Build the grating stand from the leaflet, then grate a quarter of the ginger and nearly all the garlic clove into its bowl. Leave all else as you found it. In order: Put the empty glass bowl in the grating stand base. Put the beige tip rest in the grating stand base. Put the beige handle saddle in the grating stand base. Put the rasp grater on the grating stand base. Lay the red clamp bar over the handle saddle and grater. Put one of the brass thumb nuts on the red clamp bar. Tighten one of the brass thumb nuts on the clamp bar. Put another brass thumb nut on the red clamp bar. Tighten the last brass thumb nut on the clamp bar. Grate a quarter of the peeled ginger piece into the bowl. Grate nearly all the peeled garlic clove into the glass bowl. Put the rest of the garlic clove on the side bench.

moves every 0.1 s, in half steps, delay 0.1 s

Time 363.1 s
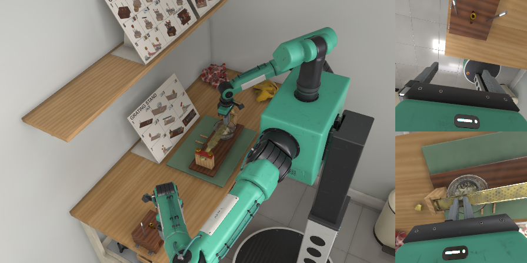C544 R515844621499600500454499411012e603763644 L454822451500600501550499586110e480739366

hold
R502500501500500500500
hold
hold
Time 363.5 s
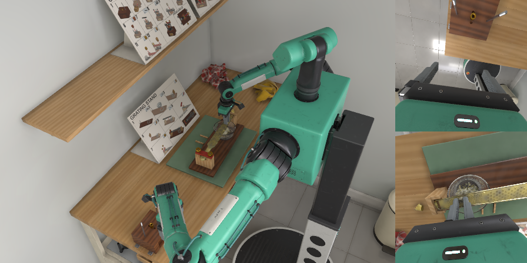C544 R516844621499600499454499411012e604763644 L454822451500600501550499586110e480739366

hold
hold
R504500502500500500517
hold
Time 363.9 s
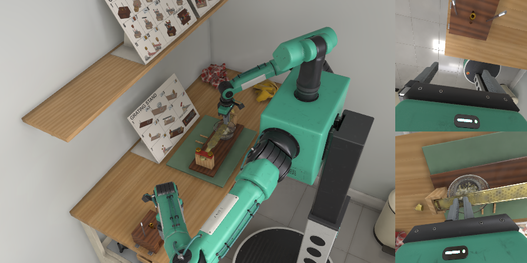C544 R516844621499600499454499411012e604763644 L454822451500600501550499586110e480738366

hold
hold
hold
R504500497
R505502498
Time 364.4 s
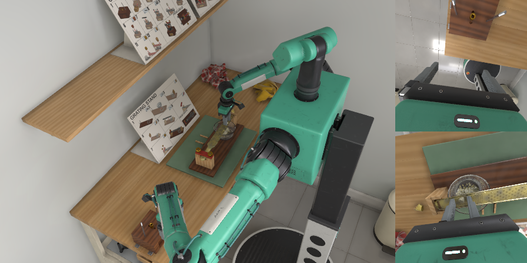C544 R516844622500600499454499411029e604763644 L454822451500600501550499586110e480738366

R505504498
R504506497
hold
R503506495
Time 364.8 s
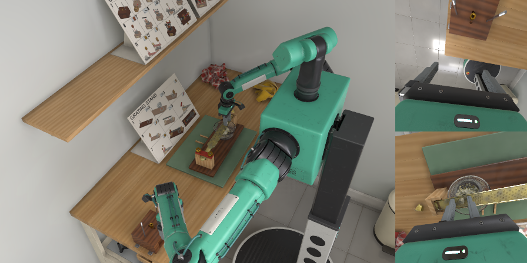C544 R516844621499600500454499411029e604763644 L454822451500600501550499586110e480738366

R501506494
R500506491
R500506491
R499506490
